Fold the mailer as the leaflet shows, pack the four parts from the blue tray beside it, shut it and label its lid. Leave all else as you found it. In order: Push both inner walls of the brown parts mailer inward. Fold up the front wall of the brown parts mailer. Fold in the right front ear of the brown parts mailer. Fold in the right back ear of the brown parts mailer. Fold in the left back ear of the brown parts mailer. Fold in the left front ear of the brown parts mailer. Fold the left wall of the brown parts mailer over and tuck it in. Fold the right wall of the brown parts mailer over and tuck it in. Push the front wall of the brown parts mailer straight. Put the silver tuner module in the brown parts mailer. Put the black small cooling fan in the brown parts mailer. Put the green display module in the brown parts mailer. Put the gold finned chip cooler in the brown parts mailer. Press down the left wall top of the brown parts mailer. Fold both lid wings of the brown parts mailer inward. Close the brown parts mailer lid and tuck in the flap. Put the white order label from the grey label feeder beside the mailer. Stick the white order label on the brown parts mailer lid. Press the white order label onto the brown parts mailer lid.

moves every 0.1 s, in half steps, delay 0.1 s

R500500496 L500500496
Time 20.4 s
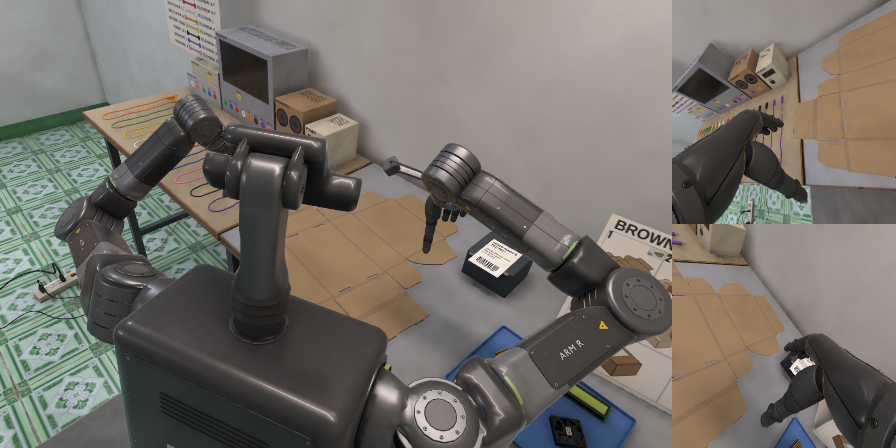C537 R558635426500600500540500592096t515488623i521606624m504606625r487607622l472604602e606611353 L453643476500600500460500408096t515512623i521394624m504394625r487393622l472396602e386641422

R500496496 L500494496
R500484496e494492502 L500484496e514494506
R498470496502500500500e492478498 L500470496502500500500e516480502
R498458494e490464494 L498458494e516466498
R498452494e488458494 L498452494e518460498
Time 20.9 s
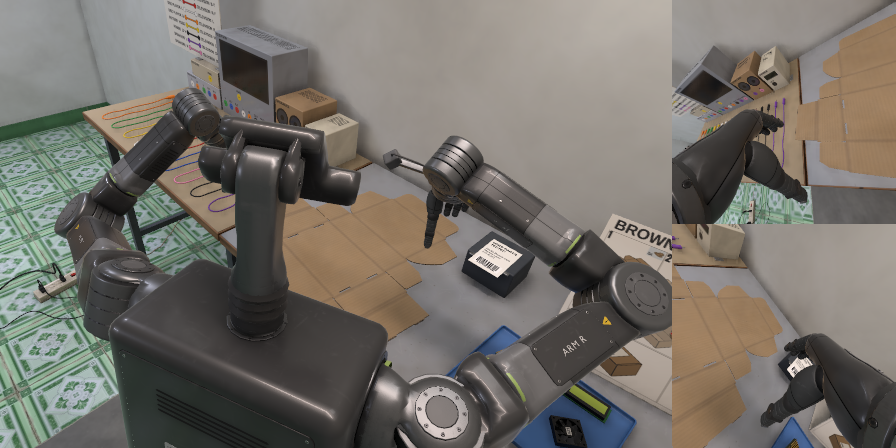C537 R558631426500600500540500592096t515488623i521606624m504606625r487607622l472604602e605608352 L453639476500600500460500408096t515512623i521394624m504394625r487393622l472396602e387639422

R500444496e488450496 L500444496e520454500
R500444498e488450496 L500442498e520454502
R500450498e488454496 L500450498e518456502
R500460498e490462498 L500460498e516462498
R500462498e490462498 L500460498e514462498
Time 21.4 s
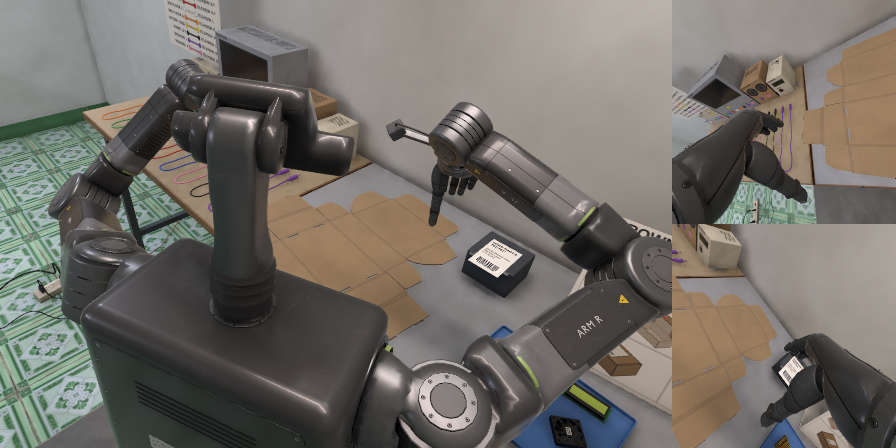C537 R558617426500600500540500592096t515488623i521606624m504606625r487607622l472604602e603595350 L452625476500600500460500408096t515512623i521394624m504394625r487393622l472396602e389627420

R500458496e490460498 L500458496e516460500
R500458496e492460498 L500460496e514462500
R500462498e492464500 L502462496e514464500
R500466498e492466502 L500464498e514464500
R500464498e492464502 L500462498e516464500
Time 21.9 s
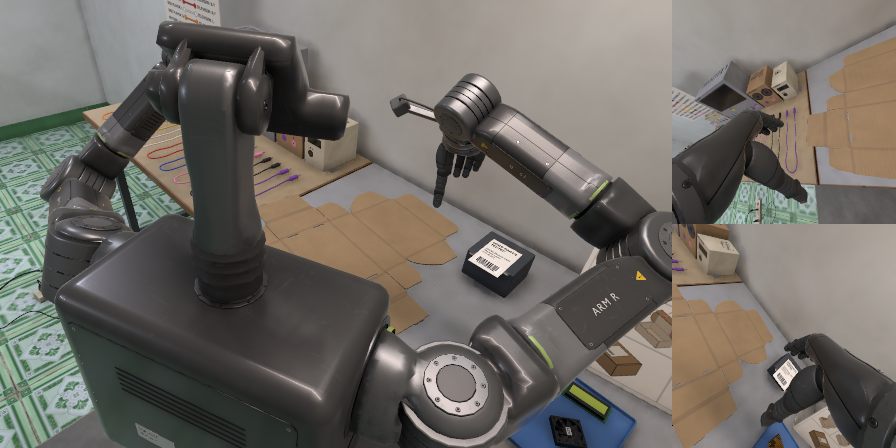C537 R558607426500600500540500592096t515488623i521606624m504606625r487607622l472604602e602584348 L453615476500600500460500408096t515512623i521394624m504394625r487393622l472396602e390616419

R500458496e492460502 L500458498e516460502
R500458496e492460502 L502458496e516460502
R500460498e492460504 L500460496e516460502
R500460498e492460504 L500460498e518462502
R500458498e492460504 L500458498e518460504
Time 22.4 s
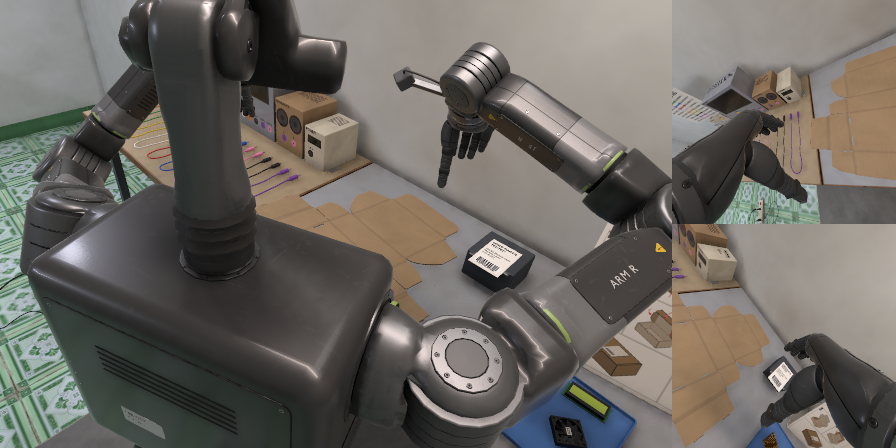C537 R558596426500600500540500592096t515488623i521606624m504606625r487607622l472604602e600570346 L453604476500600500460500408096t515512623i521394624m504394625r487393622l472396602e391604417

R500462498500500500500e494462504 L500462498e518462504
R500474496e494470506 L500474496e514470502
R500486496e496484506 L500486496500500500500e514484502
L500496496
hold
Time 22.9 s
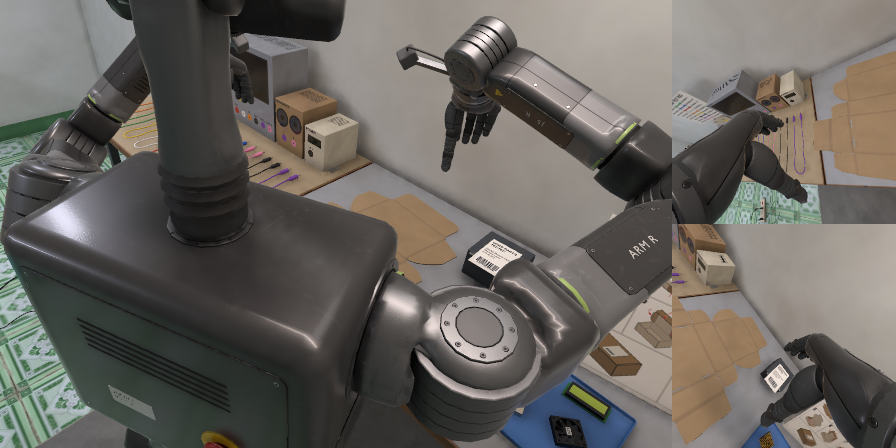C537 R558590426500600500540500592096t515488623i521606624m504606625r487607622l472604602e600563345 L453598476499600500460500408096t515512623i521394624m504394625r487393622l472396602e392597416

hold
hold
hold
B500502499
B501507497
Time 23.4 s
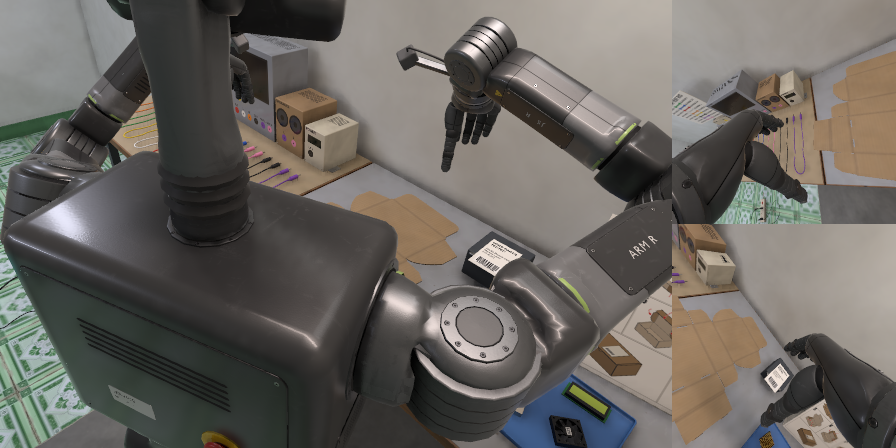C537 R558590426500600500540500592096t515488623i521606624m504606625r487607622l472604602e600563345 L453598476499600500460500408096t515512623i521394624m504394625r487393622l472396602e392598416

B501514493
B502522489
B503529486
B504536483
B505543480
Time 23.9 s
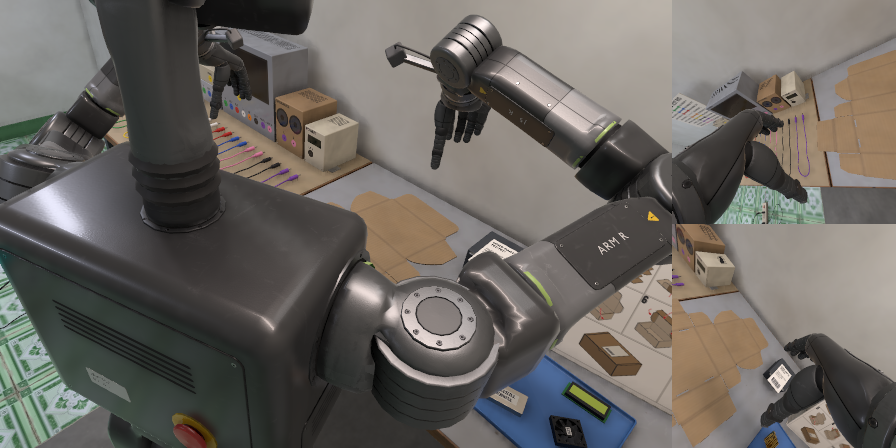C537 R553590428500600500543500590096t515488623i521606624m504606625r487607622l472604602e594563346 L449598482499600500457500410096t515512623i521394624m504394625r487393622l472396602e387598423

B506549477
B507554474
B507557472
B507561470
B508564469
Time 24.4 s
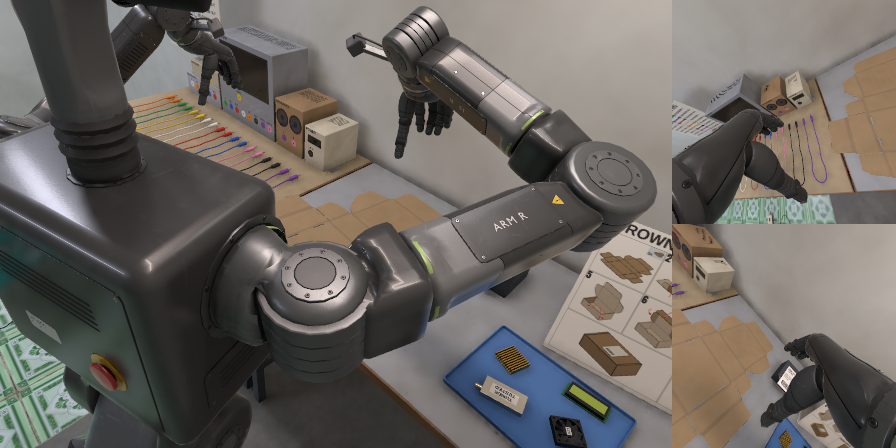C537 R540590435500600500551500586096t515488623i521606624m504606625r487607622l472604602e573563349 L441598498499600500449500414096t515512623i521394624m504394625r487393622l472396602e374598443

B508566469
B508567469
B507567469
B508565468
B508563469
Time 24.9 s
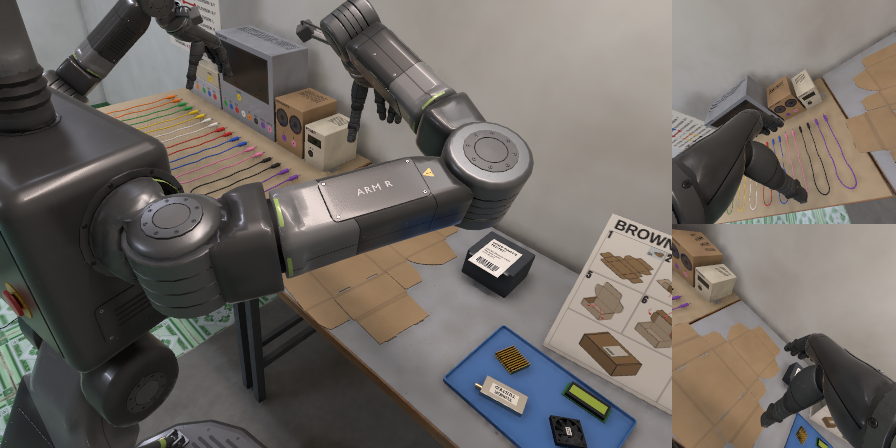C537 R521590447501600500560500580096t515488623i521606624m504606625r487607622l472604602e547564356 L430598520500600500440500420096t515512623i521394624m504394625r487393622l472396602e361597473

L504498496 B508560471
B506557473
B506553475
B505548477
B505543479
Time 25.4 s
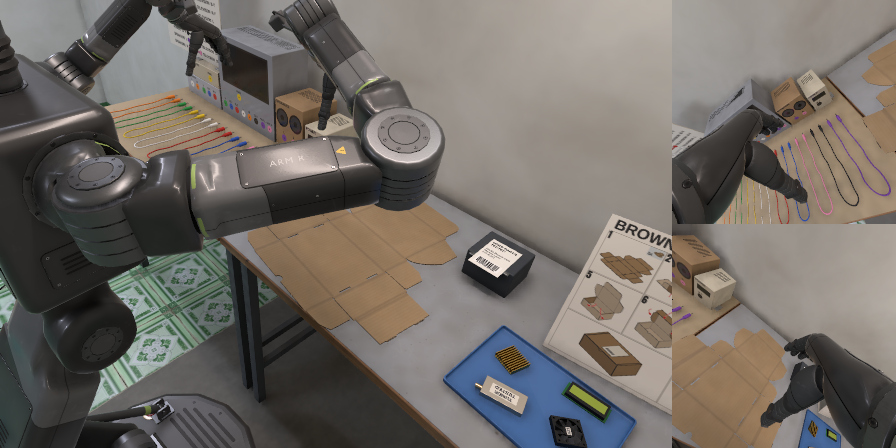C537 R509590457500600500568500574096t515488623i521606624m504606625r487607622l472604602e524564364 L425598539500600500432500426096t515512623i521394624m504394625r487393622l472396602e351597500

B504535483
B503528487
B502521490
B502514493
hold
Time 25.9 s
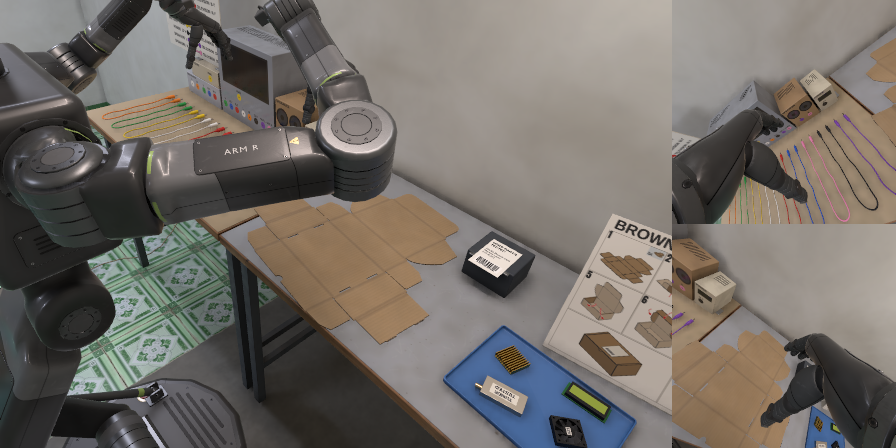C537 R502590462500600500572500570096t515488623i521606624m504606625r487607622l472604602e511564372 L424598548499600500428500430096t515512623i521394624m504394625r487393622l472396602e347597516

R502498498
hold
hold
hold
hold
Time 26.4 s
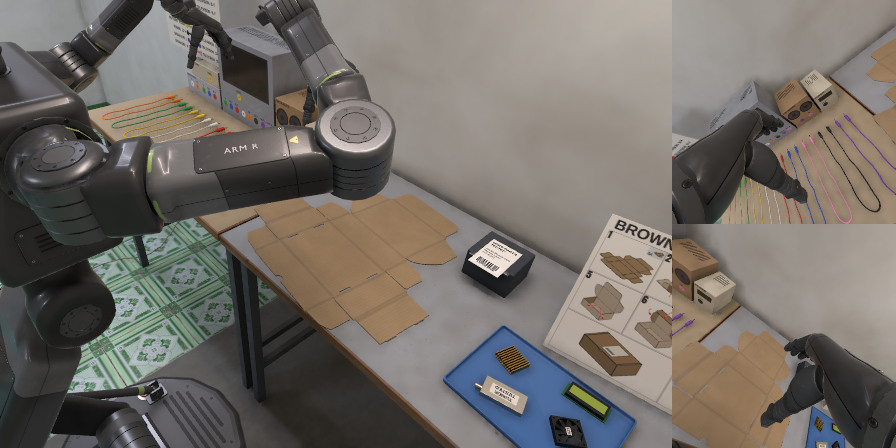C537 R503590463500600500572500570096t515488623i521606624m504606625r487607622l472604602e510564373 L424598549499600500428500430096t515512623i521394624m504394625r487393622l472396602e347598518

hold
hold
hold
R500498494
hold
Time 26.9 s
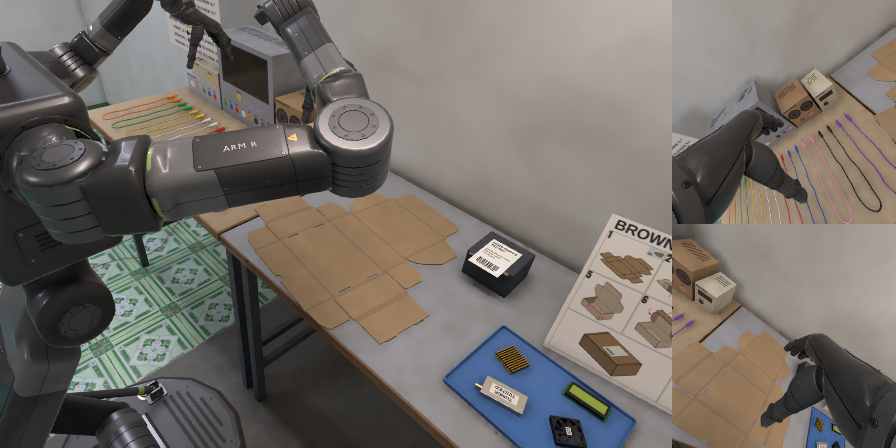C537 R502590463500600500572500570096t515488623i521606624m504606625r487607622l472604602e510564374 L424598550500600500428500430096t515512623i521394624m504394625r487393622l472396602e346598517

R500498498
R496500500502500504500
R490506504504502510500
R482510506506502518500e502508496
R472514511509504526500e502508496
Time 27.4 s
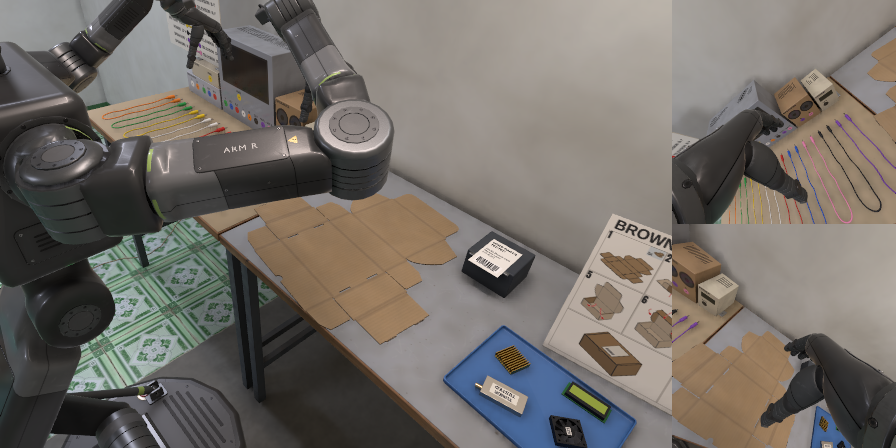C537 R501591464496600502572502569096t515488623i521606624m504606625r487607622l472604602e510564374 L424598549500600500428500430096t515512623i521394624m504394625r487393622l472396602e347598517

R464516513511506536500e502510496
R454518517515510546500e502514496
R448514519517514554500e502518494
R442510521517518562500e504524490
R440502523515522570500e504524490
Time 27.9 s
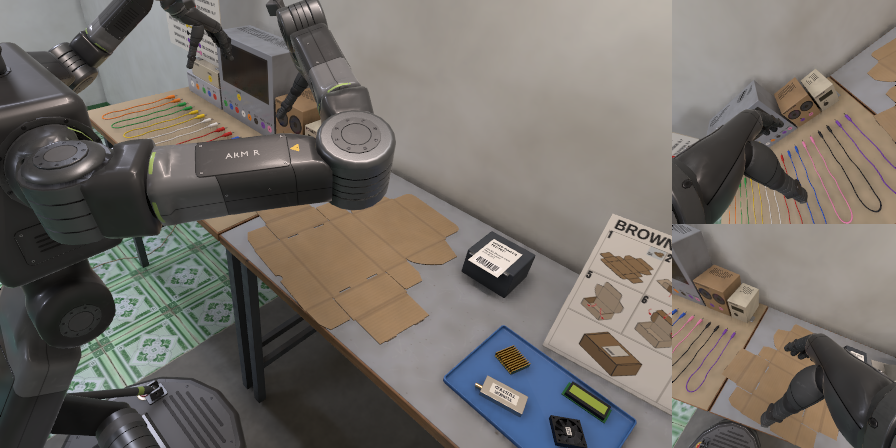C537 R487596470455588516573526563096t515488623i521606624m504606625r487607622l472604602e511569372 L424598549499600500428500430096t515512623i521394624m504394625r487393622l472396602e347598518

R441490525516526582500e502520492
R445482527514532590500e504528488
R453466529512538598500e502530488
R467458531506542606500e502534488
R489440532504546612500e502526482
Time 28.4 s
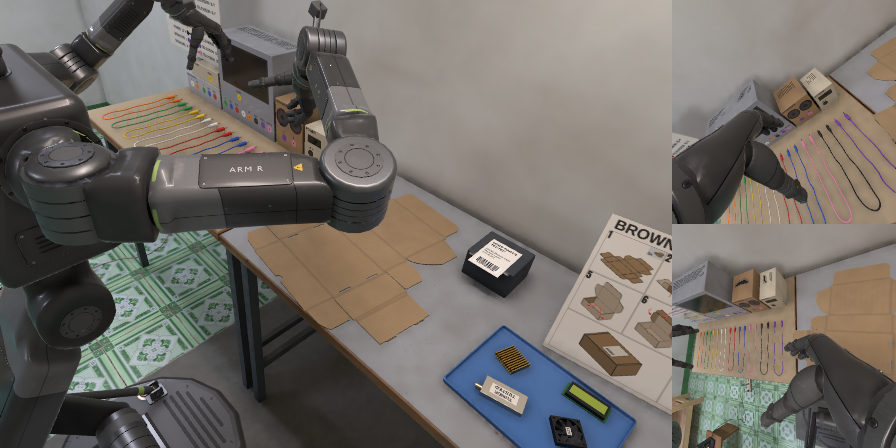C537 R473589478416536541554568550096t515488623i521606624m504606625r487607622l472604602e512574370 L424598549499600500428500430096t515512623i521394624m504394625r487393622l472396602e347598518

R513446532498550620500e502534480
R539438531495552628500e500534482
R569448531491554632500e498538484
R597464526487554636500e498536480
R622484517485556640500e498534478
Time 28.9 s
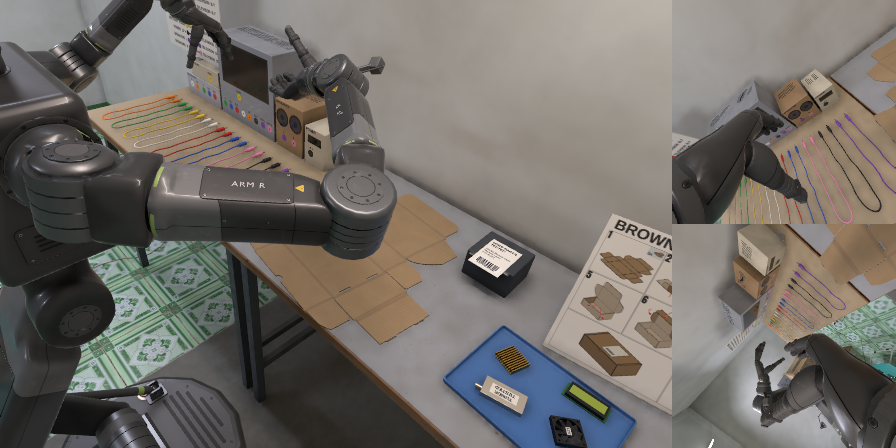C537 R483572489451457576478590537096t515488623i521606624m504606625r487607622l472604602e512582365 L424598549500600500428500430096t515512623i521394624m504394625r487393622l472396602e347598517

R640510509485556644500e496536476
R650540497485556646500e496534476
R654570483485556646500
R647598469487556644500
R635618455489558640500
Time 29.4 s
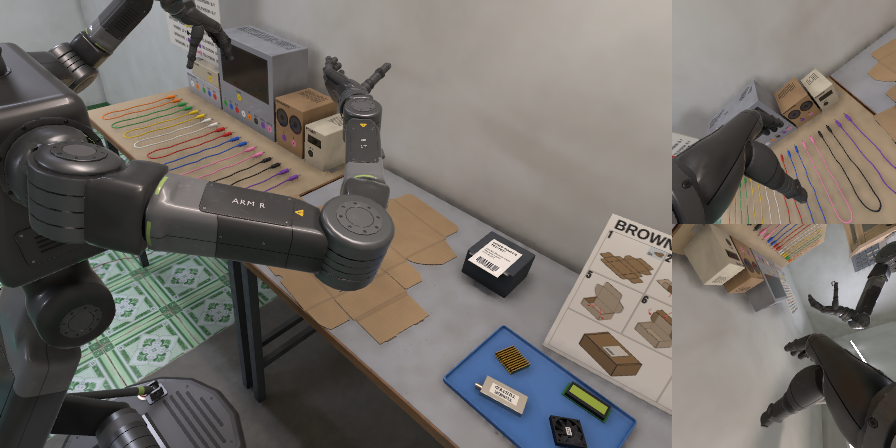C537 R524582490551474582420521556096t515488623i521606624m504606625r487607622l472604602e511590360 L424598549499600500428500430096t515512623i521394624m504394625r487393622l472396602e347598518

R617640442491560638500
R593650430491560632500
R568656421493562626500
R546648413492564614500e492520478
R538622401488564596500e495502474
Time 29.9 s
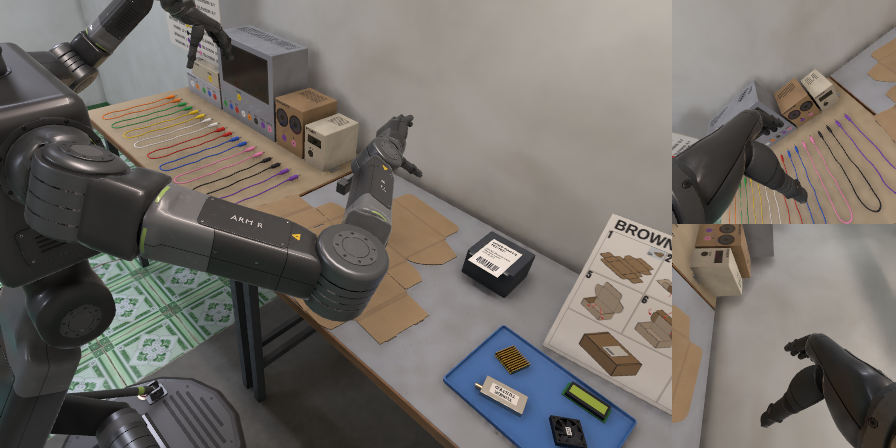C537 R550622472566561544480458588096t515488623i521606624m504606625r487607622l472604602e509597353 L424598549500600500428500430096t515512623i521394624m504394625r487393622l472396602e347598518

R534586391484564578500e501482470
R524564385481560568500e501478464
R510552392483556560500e501478468
R500542398483552554500e499478472
R490536408483546546500e500480476
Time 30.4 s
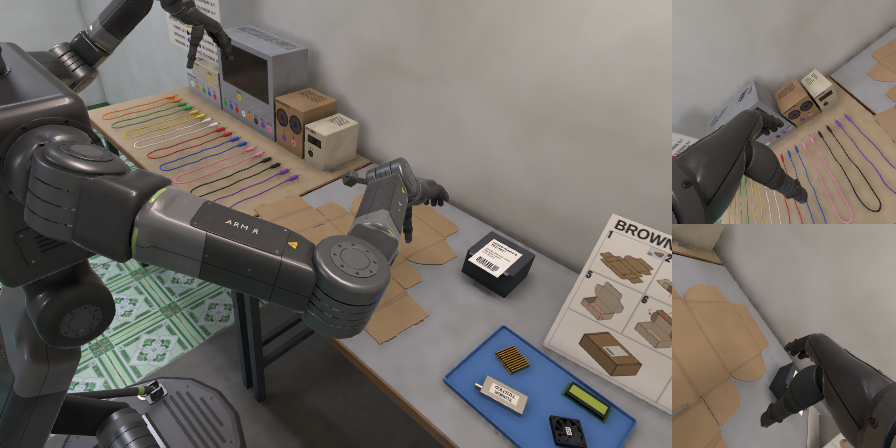C537 R555645443525597507552481583096t515488623i521606624m504606625r487607622l472604602e508595345 L424598549499600500428500430096t515512623i521394624m504394625r487393622l472396602e347598517

R484526420485538540500e500482480
R481522432487534534500e500488484
R483514442489528528500e498490484
R483510454490522522500e498492486
R487504468494516516500
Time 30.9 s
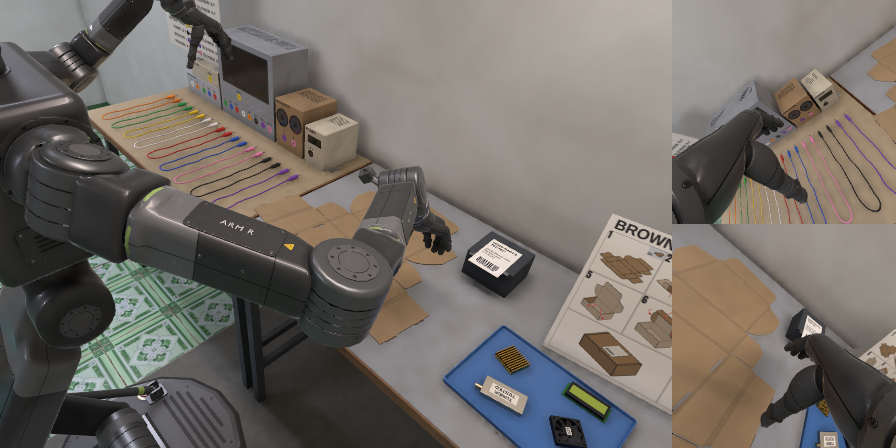C537 R550651424493599492577511563096t515488623i521606624m504606625r487607622l472604602e508591339 L424598549499600500428500430096t515512623i521394624m504394625r487393622l472396602e347598517

R490502480496510510500
hold
hold
hold
R500498500500500500500
L498500498
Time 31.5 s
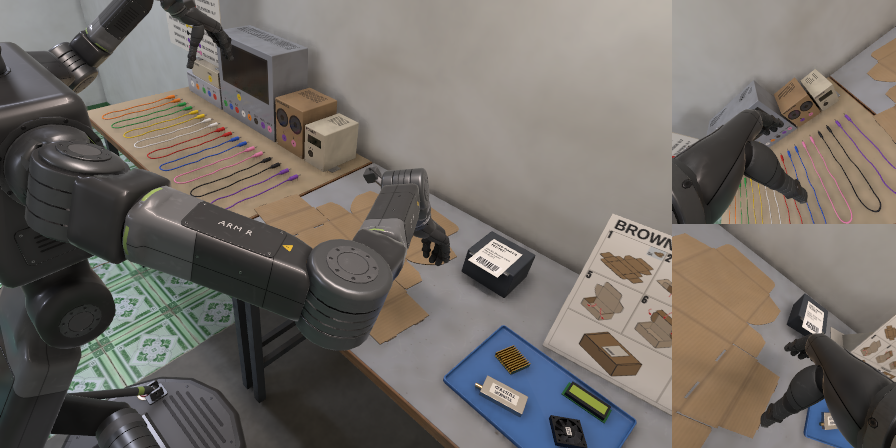C537 R548652421486599490580517558096t515488623i521606624m504606625r487607622l472604602e508590337 L424598549499600500428500430096t515512623i521394624m504394625r487393622l472396602e347598517

R498518498 L516520488
R498544498 L541548471498502502500
R498566498 L559568459496504504500
R498570498 L565574455496506504500
R498550498498500500500 L563572457496506504500
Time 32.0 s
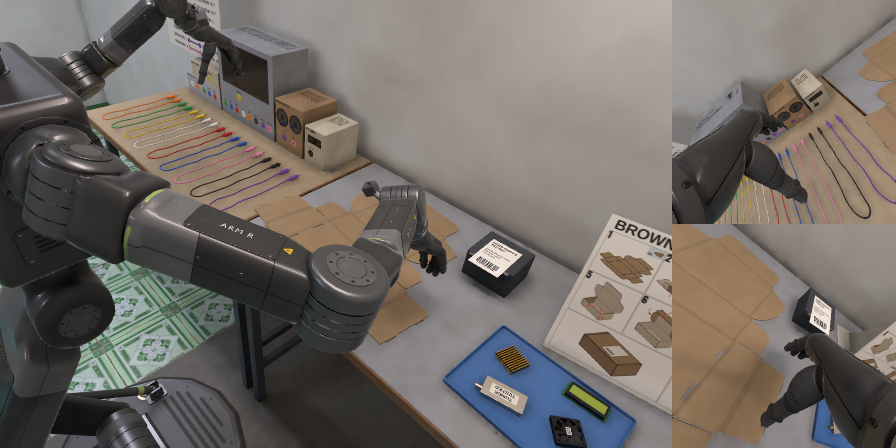C537 R548662421486598490580517558096t515488623i521606624m504606625r487607622l472604602e507593339 L433608544498600498427497432096t515512623i521394624m504394625r487393622l472396602e351602516

R496522498 L561572455496504504500
L559570457496504504500
R498496498 L559574457498504504500
L561574459498504502500
L563574457496504502500
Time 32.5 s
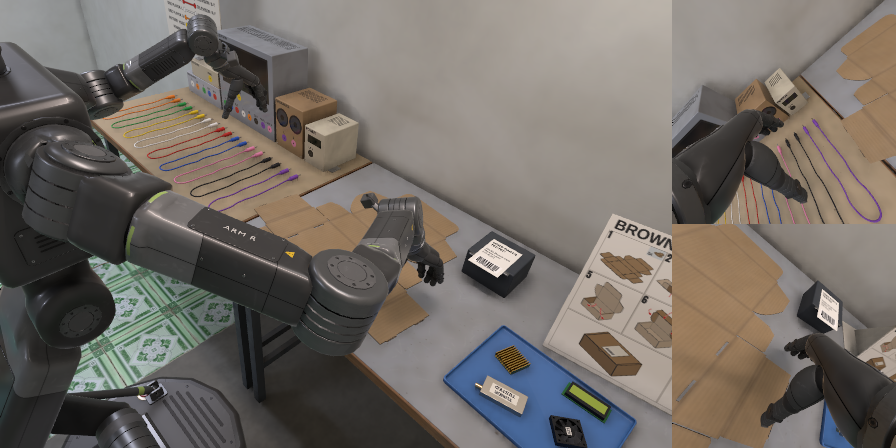C537 R548667420486598489580518558096t515488623i521606624m504606625r487607622l472604602e507595340 L451629532493600495424492435096t515512623i521394624m504394625r487393622l472396602e364612511

L561572457496504504500
L561570457496504504500
L561570459498506502500
L561572459498506502500
L559574457498504504500
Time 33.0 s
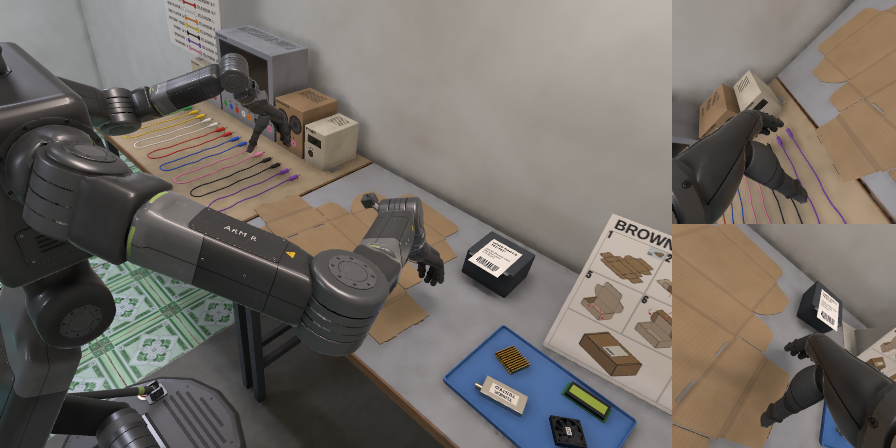C537 R548667421486598489580518558096t515488623i521606624m504606625r487607622l472604602e507595340 L466647522490599493422487439096t515512623i521394624m504394625r487393622l472396602e375618505

L559572457496504504500
L561572457496504502500
L559570459498504502500
L541550471
L518522486500502500500
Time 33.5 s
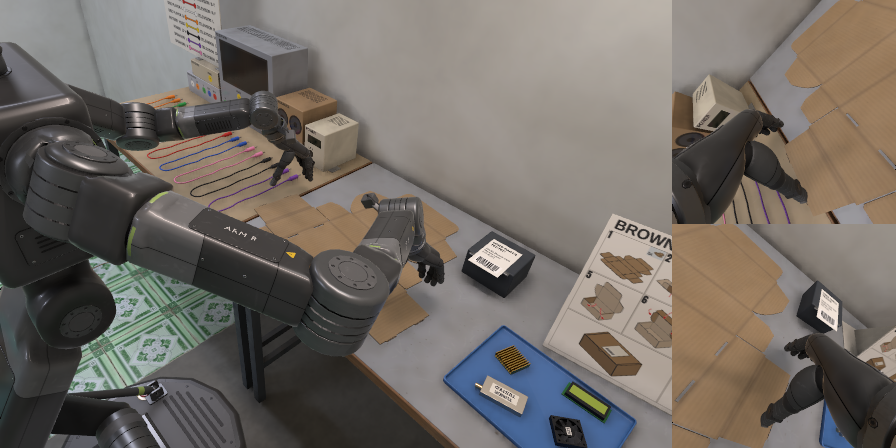C537 R548667420486598489580518558096t515488623i521606624m504606625r487607622l472604602e507595340 L482666511485598490420482442096t515512623i521394624m504394625r487393622l472396602e389622495

L500500500
hold
hold
hold
hold
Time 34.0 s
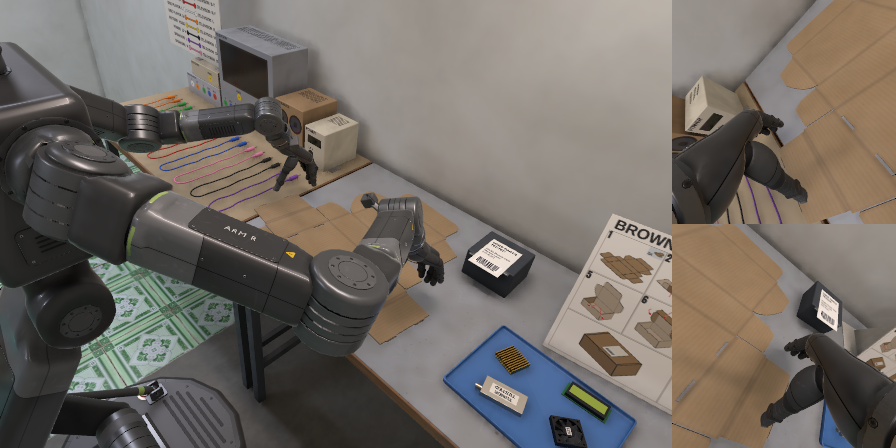C537 R548667421486598489580518558096t515488623i521606624m504606625r487607622l472604602e507595340 L483667510486598490420482442096t515512623i521394624m504394625r487393622l472396602e391622493

R496496500 L496496500
L496494500
hold
R498496500
hold
R498506498 L498508498
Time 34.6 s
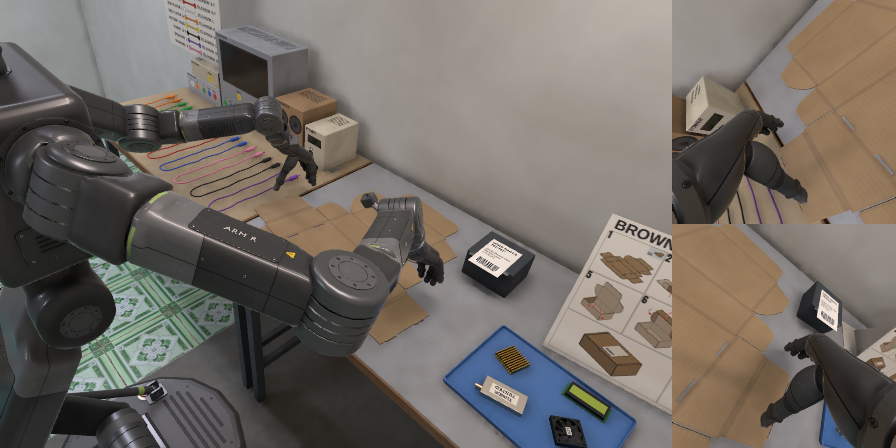C537 R548667421486598489580518558096t515488623i521606624m504606625r487607622l472604602e507595340 L483667510486598490420483442096t515512623i521394624m504394625r487393622l472396602e391622493

R496540494 L496540496
R494566492 L496566492e498516486
R494560494 L496562494
R496536498 L496540496
R492522494 L490524496
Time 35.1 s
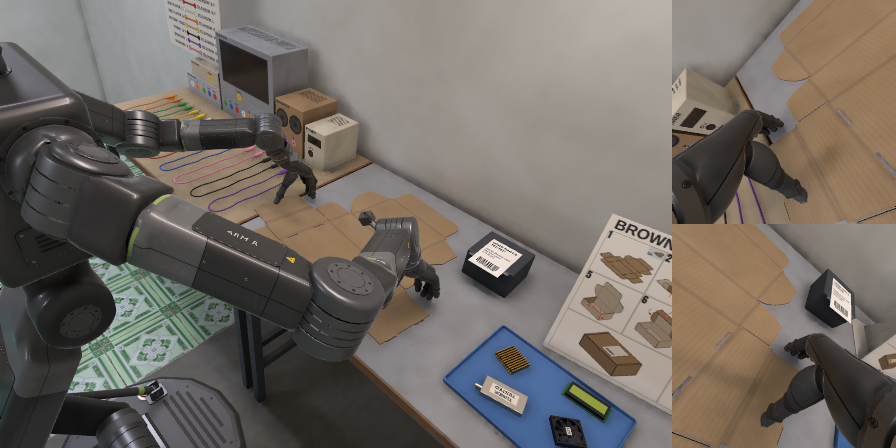C537 R548678419486598489580518558096t515488623i521606624m504606625r487607622l472604602e506599341 L483678509485598490420482442096t515512623i521394624m504394625r487393622l472396602e391625491

R484516490 L484514492
R480506486 L478506488
R474504483 L470504481
R467504475500498502500m500496501e497488474 L457504467498496502500
R463502469500494502500m500495501 L445504455498492502500m500504501
